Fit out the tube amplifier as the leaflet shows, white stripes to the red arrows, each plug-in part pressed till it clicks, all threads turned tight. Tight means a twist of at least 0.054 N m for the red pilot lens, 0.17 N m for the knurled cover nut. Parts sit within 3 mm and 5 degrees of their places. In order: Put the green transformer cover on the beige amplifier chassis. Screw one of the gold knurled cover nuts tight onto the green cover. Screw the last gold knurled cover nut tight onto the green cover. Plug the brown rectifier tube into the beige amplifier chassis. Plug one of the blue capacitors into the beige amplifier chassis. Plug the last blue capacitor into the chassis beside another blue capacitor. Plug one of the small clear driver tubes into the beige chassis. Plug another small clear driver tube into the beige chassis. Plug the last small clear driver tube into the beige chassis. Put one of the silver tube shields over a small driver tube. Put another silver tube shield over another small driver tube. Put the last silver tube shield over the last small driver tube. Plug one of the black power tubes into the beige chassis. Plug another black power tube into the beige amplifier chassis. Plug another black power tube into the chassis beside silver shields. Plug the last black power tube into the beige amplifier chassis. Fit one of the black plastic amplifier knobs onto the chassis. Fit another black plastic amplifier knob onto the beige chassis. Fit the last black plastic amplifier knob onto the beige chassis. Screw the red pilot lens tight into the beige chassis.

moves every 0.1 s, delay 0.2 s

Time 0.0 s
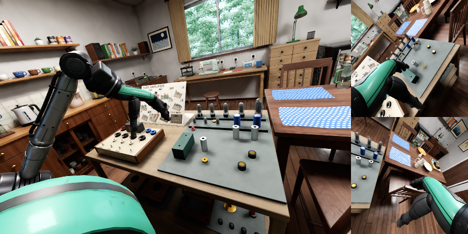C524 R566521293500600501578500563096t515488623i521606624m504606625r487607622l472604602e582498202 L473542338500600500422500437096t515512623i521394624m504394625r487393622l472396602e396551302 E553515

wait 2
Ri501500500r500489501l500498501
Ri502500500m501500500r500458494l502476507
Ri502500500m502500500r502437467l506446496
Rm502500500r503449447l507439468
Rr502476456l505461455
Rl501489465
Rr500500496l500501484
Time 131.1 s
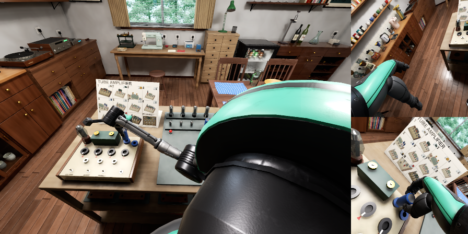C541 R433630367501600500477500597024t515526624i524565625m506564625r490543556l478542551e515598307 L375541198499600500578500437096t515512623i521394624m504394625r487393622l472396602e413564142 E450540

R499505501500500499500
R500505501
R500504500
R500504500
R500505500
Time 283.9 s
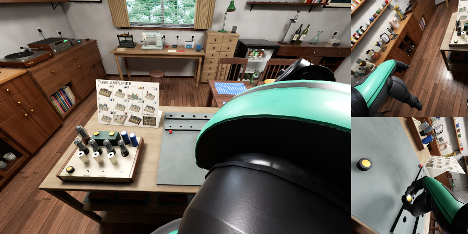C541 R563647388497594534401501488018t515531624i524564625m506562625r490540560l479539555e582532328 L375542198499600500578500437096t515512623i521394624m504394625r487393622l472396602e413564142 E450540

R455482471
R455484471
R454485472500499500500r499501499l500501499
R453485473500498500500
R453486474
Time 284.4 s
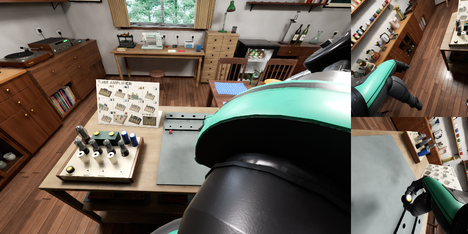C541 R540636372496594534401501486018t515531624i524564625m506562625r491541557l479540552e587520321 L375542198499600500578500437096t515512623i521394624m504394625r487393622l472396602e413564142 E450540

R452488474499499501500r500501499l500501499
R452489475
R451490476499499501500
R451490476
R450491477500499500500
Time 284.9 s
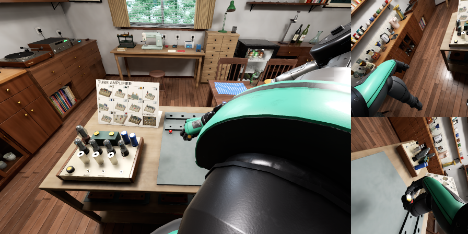C541 R514629358495594534401500485018t515531624i524564625m507562625r490542556l478542551e584517323 L375542198499600500578500437096t515512623i521394624m504394625r487393622l472396602e413564142 E450540

R449491478
R448492478500498501500
R447492480
R447492481
R448493483501500501500e500580501
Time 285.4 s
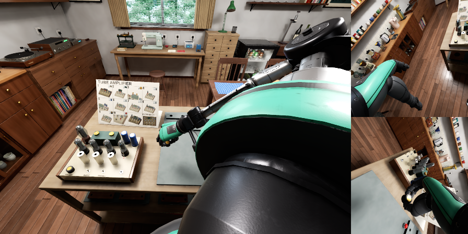C541 R486625346494594534402500483018t515531624i524564625m507562625r490542556l478542551e575525333 L375542198499600500578500437096t515512623i521394624m504394625r487393622l472396602e413564142 E450540

R449494485e495598491
R447495485e477592489
R446496483500499501500e460575491
R446498484
R446500485500499500500
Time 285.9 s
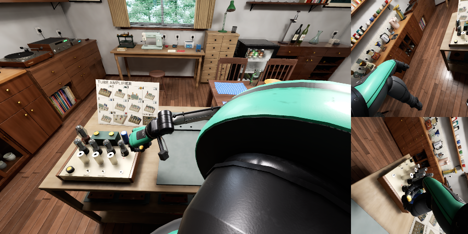C541 R458622336494594533402500482018t515531624i524564625m507562625r490542556l478542551e565569330 L375541198499600500578501437096t515512623i521394624m504394625r487393622l472396602e413564142 E450540

R445501486
R446503487501499501500
R447505488
R447508489500499501500
R448513491500499501500
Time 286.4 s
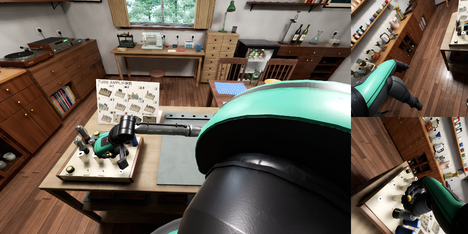C541 R429623328494594533402501479018t515531624i524564625m507562625r490542556l478542551e535587325 L375542198499600500578500437096t515512623i521394624m504394625r487393622l472396602e413564142 E450540

R451518493
R460522496t505531486i497480492r500501500
R470525498
R483524500
R493520501500499501500
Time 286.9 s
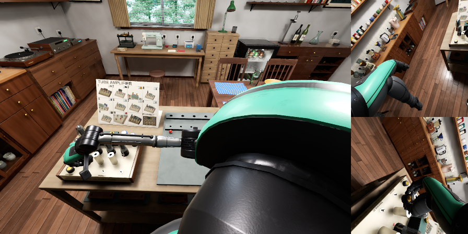C541 R403632323494594533402501478018t516531624i525564625m507562625r490543556l478542551e513590318 L375542198499600500578500437096t515512623i521394624m504394625r487393622l472396602e413564142 E450540

R499512501
hold
hold
hold
hold
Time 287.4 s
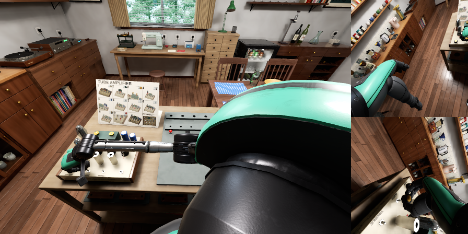C541 R400638323493594533403500477018t516531624i525564625m507562625r490543556l478542551e511591316 L375542198499600500578500437096t515512623i521394624m504394625r487393622l472396602e413564142 E450540

hold
R501500501
hold
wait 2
R500500501498506501500
R500500502495512501500
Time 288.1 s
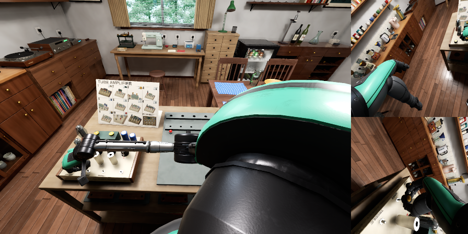C541 R400638323493594533402500478018t516531624i525564625m507562625r490543556l478542551e511591316 L375542198499600500578500437096t515512623i521394624m504394625r487393622l472396602e413564142 E450540

R501500501494514500500
R501500501494514501500
R500501501494513501500
R500501502494513501500
R501501502494513500500
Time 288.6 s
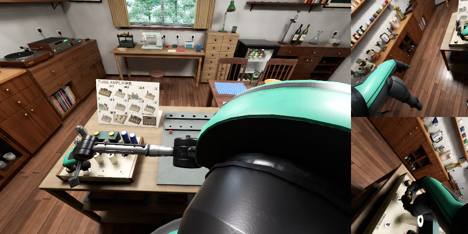C541 R400639324498597523400497504018t516531624i525564625m507562625r490543556l478542551e510593312 L375542198499600500578500437096t515512623i521394624m504394625r487393622l472396602e413564142 E450540

R501500501494513500500
R500500501496508500500
R500500500
hold
hold
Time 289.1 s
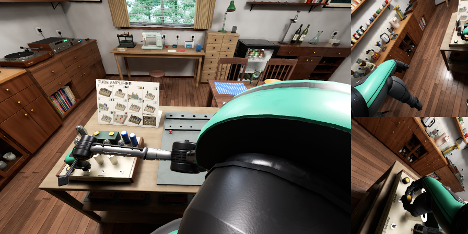C541 R401639324501599516402498519018t516531624i525564625m507562625r490543556l478542551e509594310 L375542198499600500578500437096t515512623i521394624m504394625r487393622l472396602e413564142 E450540

hold
R500502500501500500500
R500504500t505531487i496480492
R500505499501500499500
R500505499
R500505500501500500500
R500506500
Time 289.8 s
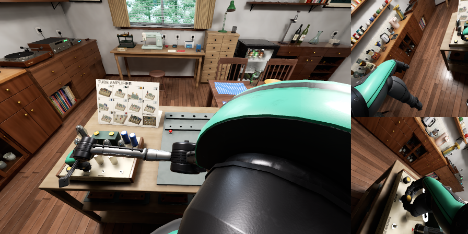C541 R401641324502598517402499519018t517530624i525564625m507561625r490543556l478542551e508595309 L375542198499600500578500437096t515512623i521394624m504394625r487393622l472396602e413564142 E450540

R500506500
R500505500
R501506500
R501506500i496479492m499487494
R501506499
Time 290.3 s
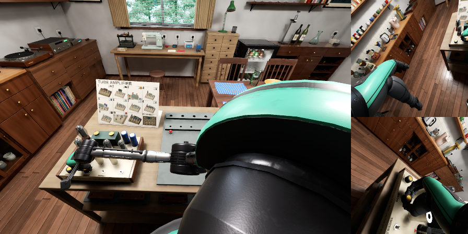C541 R400644324502598518402498519018t517530624i524564625m507561625r490543556l478542551e509595308 L375542198499600500578500437096t515512623i521394624m504394625r487393622l472396602e413564142 E450540

R501505499
R501505500
R501507500
R501509500
R501511500
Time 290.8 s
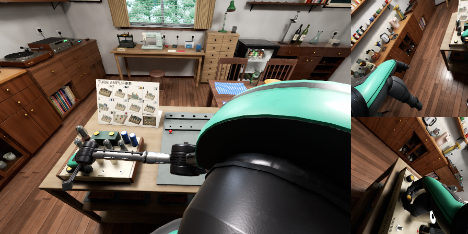C541 R400646324501598518402498519018t517530624i523564625m506561625r490543556l478542551e508595308 L375541198499600500578501437096t515512623i521394624m504394625r487393622l472396602e413564143 E450540

R501513500
R502513500
Rt503533486i498483494m499486494
R502512500
hold
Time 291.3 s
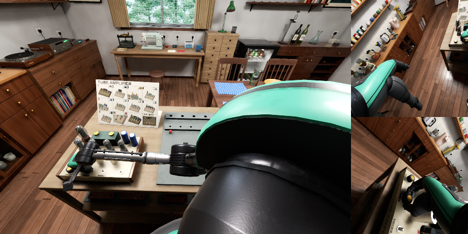C541 R399647324500598518402497519017t516530624i524564625m505561624r490543556l478542551e508595308 L375541198499600500578501437096t515512623i521394624m504394625r487393622l472396602e413564143 E450540

Rt503530488i498485495m500488495
R502508500t501514496i499493498m500494498
R502502500t501500500i500501500m501500500
R502500500t500499500m500501500
R501500500t500498500i500501500m500501500
R501495500t500498500i500501500m500501500
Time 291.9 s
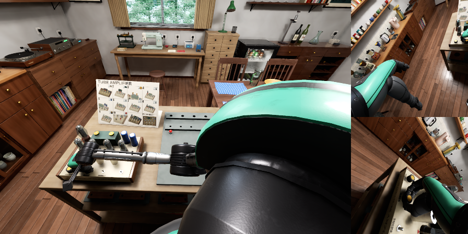C541 R400646324502598518402498519021t516529624i524566625m505563625r490543556l478542551e509595308 L375542198499600500578500437096t515512623i521394624m504394625r487393622l472396602e413564142 E450540

R501486500t500496500i500503500m500503500
R501475501t500491500i499509500m500510500r500499502l500499504
R502467502500501500500t500487500i499516499m501518499r500498506l500499503
R507461508501502499500t499488500i500513499m501515500r500499504l501498506
R513457514501503499500i500506500m501508500l500499503
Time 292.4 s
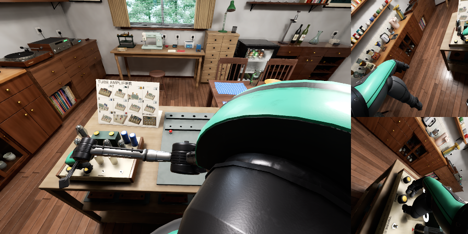C541 R401637324502598518402498519040t516520624i523576625m505574625r490542558l478541554e509595310 L375541198499600500578500437096t515512623i521394624m504394625r487393622l472396602e413564142 E450540

R521459520501503499500r500500502l500500503
R528464526501502499500t500499500l500500502e519491521
R534471530501502499500i500499500r500500502
R538477531501503499500r500500502
R541483530501503499500r500500502l501500501
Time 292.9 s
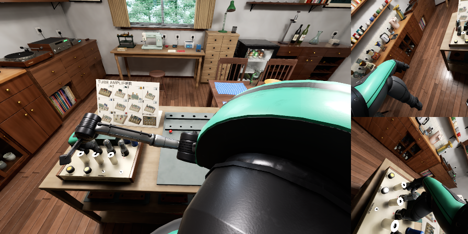C541 R413617336503598520403498524055t515512624i523582625m506582625r490541563l478540558e518591319 L375542198499600500578500437096t515512623i521394624m504394625r487393622l472396602e413564142 E450540

R543487529501503499500r500500502
R545492528501503498500
R547495527501502498500r500499501
R548498525501502499500r500499501
R548500523501503499500
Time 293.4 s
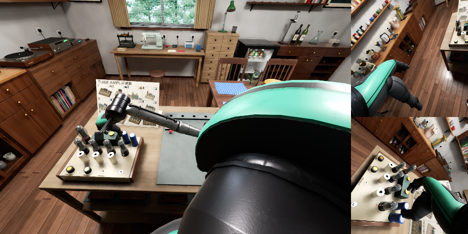C541 R437611352506597522404499529054t515512624i523581625m506582625r490541565l479540559e538587325 L375542198499600500578500437096t515512623i521394624m504394625r487393622l472396602e413564142 E450540

R549502521501503499500
R550504519501503499500
R550506516501502499500
R550507514501502499500
R550508512501503499500
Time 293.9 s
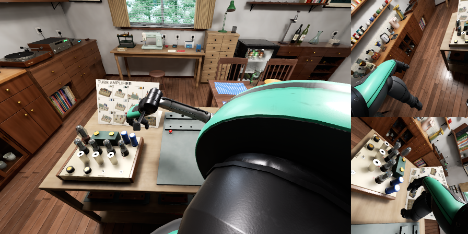C541 R464613363508597524406499534054t515512624i523581625m506582625r490540566l479540559e565577325 L375542198499600500578500437096t515512623i521394624m504394625r487393622l472396602e413564142 E450540

R550510510501503499500e538486478
R551512508501502498500e533497469
R552513506501503498500e529502463
R552513505501503498500
R553515503501503498500
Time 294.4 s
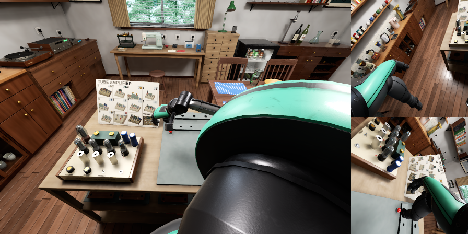C541 R491618368510596525407499538054t515512624i523581625m506582625r490540566l479540559e585571311 L375541198499600500578500437096t515512623i521394624m504394625r487393622l472396602e413564142 E450540

R553516501501503499500
R552516499502503499500
R552517497502503498500e508510453
R552518496501504498500e497522448
R551519493501504499500e492520451
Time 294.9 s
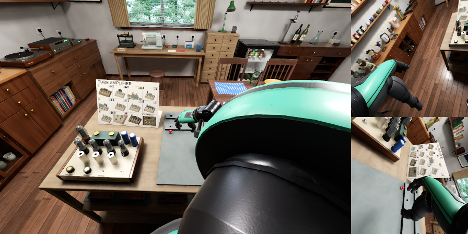C541 R520626369512595527409499542054t515512624i523581625m506582625r490540566l479540559e595573287 L375542198499600500578500437096t515512623i521394624m504394625r487393622l472396602e413564142 E450540

R550519491501503499500e491514455
R550520490501503498500e486515458
R548521488501503498500e488510464
R547522486501502498500e491504469
R546522485501502499500e494499474
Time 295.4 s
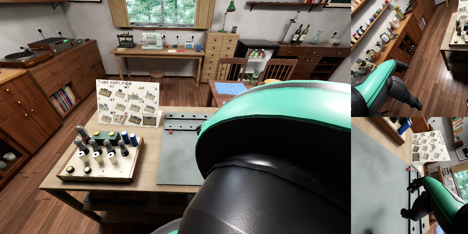C541 R547637364515595528412500548054t515512624i523581625m506582625r490540566l479540559e590581263 L375542198499600500578500437096t515512623i521394624m504394625r487393622l472396602e413564143 E450540

R540522485501503499500
R534522486
R524519489500502499500
R515517493
R507511497
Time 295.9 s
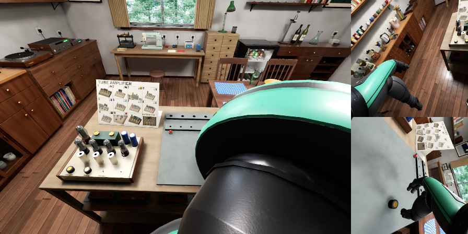C541 R566649356517594529414500551054t515512624i523581625m506582625r490540566l479540559e587580253 L375542198499600500578500437096t515512623i521394624m504394625r487393622l472396602e413565143 E450540

R502504499
hold
R500500500
Rt500501500i500499500
R499503500t500505500i500495500m500496500
R497508499
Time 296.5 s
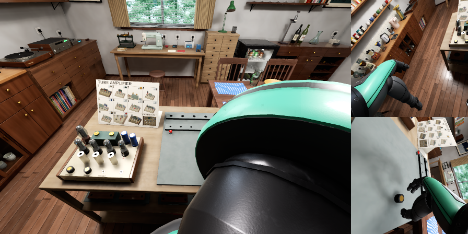C541 R568652355517594529414500551054t515512624i523581625m506582625r490540566l479540559e587581252 L375542198499600500578500437096t515512623i521394624m504394625r487393622l472396602e413565143 E450540

R497513499t500505500i500495500m500496500
R499516499t500504500i500495500m500496500
R500513500t500504500i500495500m500496500
R500508500i500495500m500496500
R500504500t500504500i500495500m500496500
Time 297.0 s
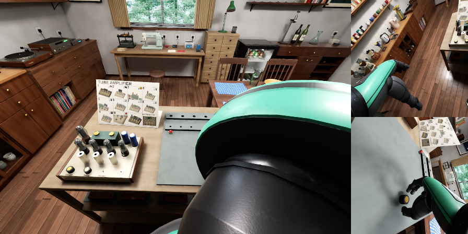C541 R568658355517594529414500551040t515519624i523573625m506575625r490540566l479540559e585583253 L375542198499600500578500437096t515512623i521394624m504394625r487393622l472396602e413565142 E450540

Rt500504500i500495500m500496500
Rt500504500i500495500m500496500
Rt500504500i500494500m500496500
R501501500t500504500i500494499m500496500
Rt500504500i500493499m500496500
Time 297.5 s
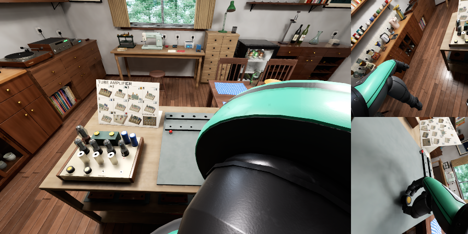C541 R567659355517594529414500551030t515524624i523569626m506569625r490540566l479540559e585583254 L375542198499600500578500437096t515512623i521394624m504394625r487393622l472396602e413565143 E450540

Rt500504500i500493499m500496500
Rt500499500i500499500m500496500
Rt500499500m500496501
Rm500496501
R500496500t500510498i500494499m500498499
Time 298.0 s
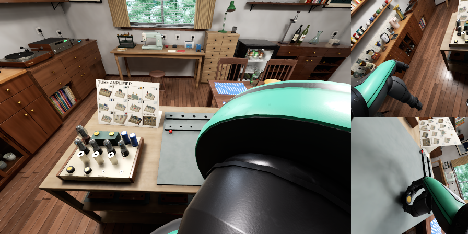C541 R567659355517594529414500551024t515526625i524566626m506564625r490540566l479540559e585583254 L375542198499600500578500437096t515512623i521394624m504394625r487393622l472396602e413565143 E450540

R499490501500499499500t502523493i499488496m500492495r500500497l500500498
R491483505501498500500t503531489i498484495m499488493
R481478509500497500500t503523492i498488496m499490495r500500497l501500497
R470475513500495500500i498488496m499491496r500500497
R462473516500494500500t504521493i498487496r500500497l501501498
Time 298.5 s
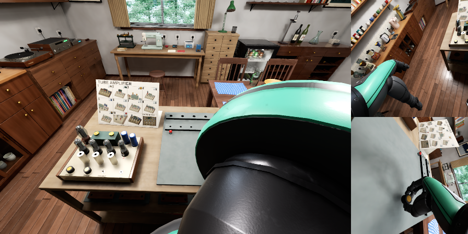C541 R563652357517594530413500549018t514530624i524564625m506561624r490540563l479540557e587582255 L375542198499600500578500437096t515512623i521394624m504394625r487393622l472396602e413565143 E450540

R456473517500494500500m500492497r500500497l500500498
R453473515500494501500
R452474513500493501500r500501497l500500498
R451475511500493500500
R450476509500493500500
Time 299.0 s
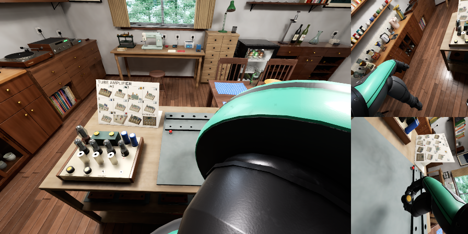C541 R540638365513594532408500538018t514530624i524564625m506561624r491540559l479540554e588584266 L375542198499600500578500437096t515512623i521394624m504394625r487393622l472396602e413565142 E450540

R450477507500494501500r499501498l500501498e491510530
R449478504500494501500e489510531
R448479502500493500500e488508533
R448480499500493500500i497486495r500502499l500501499
R448480497500494501500
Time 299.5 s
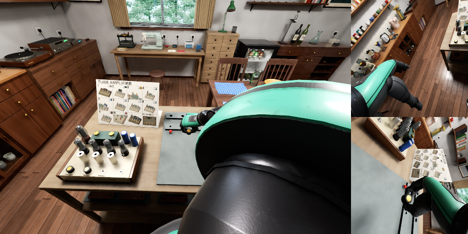C541 R512626368510594533404500527018t514530624i524564625m506561624r490542556l478541551e583589283 L375542198499600500578500437096t515512623i521394624m504394625r487393622l472396602e413564142 E450540

R448481495499494501500t504521493
R448482493499493501500t505522492
R448484490500493501500t505525491i498484495m500491496
R448486487500493501500t505528488i497482493m500489495
R449487484500493501500t505530488i497481493m500488495e469506525
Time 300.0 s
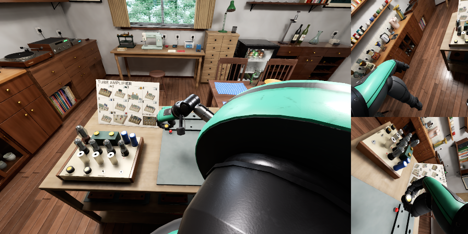C541 R484616365505594534401500515018t515530624i524565625m506561624r490543556l478542551e572591302 L375542198499600500578500437096t515512623i521394624m504394625r487393622l472396602e413564142 E450540

R449489482500494500500e465507521
R449491479500494501500e463506518
R450492477500493501500m499489495e463506514
R452497474500493501500e462507508
R453499471500493501500e462507504
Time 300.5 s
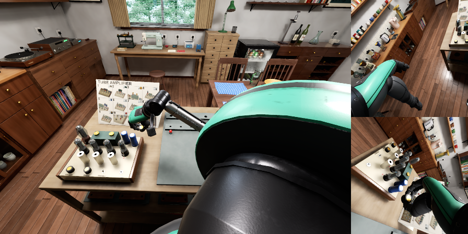C541 R456610355502594534400501503017t515530624i524565625m506561624r490543556l478542551e553594314 L375542198499600500578500437096t515512623i521394624m504394625r487393622l472396602e413564142 E450540

R454503469499494501500e463507499
R456507467499494501500e465508495
R459513466500493501500
R462520466500493501500
R467527468500493501500
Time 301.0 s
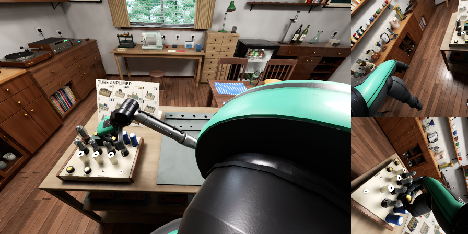C541 R431613337497594534400500491017t515531624i524565625m505560624r490543556l478542551e534597313 L375542198499600500578500437096t515512623i521394624m504394625r487393622l472396602e413564142 E450540

R473535470500494500500
R481539477500494500500
R489539485500495501500
R495534492500496501500
R499526497
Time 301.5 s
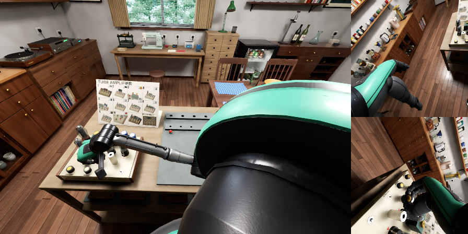C541 R418633323493594534402501479017t515531624i524565625m505560624r490543556l478542551e526601307 L375542198499600500578500437096t515512623i521394624m504394625r487393622l472396602e413564142 E450540

R501515499t504529488m500490496
R501506500t502521493i498484495m501494498
Rt502520493m501495498
Rt503520493
Rm500493497
